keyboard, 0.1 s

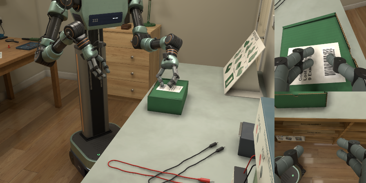R -152 449 1216, 56 82 -15, -25 -1 -97, 60, tips 0 -39 145, 12 38 146, -12 38 146. L 141 509 1233, -19 70 -69, -86 22 46, 22, tips 0 20 145, 12 -19 147, -12 -19 146. Base. Camera 601, 0 41 91, 100 0 0

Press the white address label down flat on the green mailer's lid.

R> x1 L> f2 middle 0 -1 0
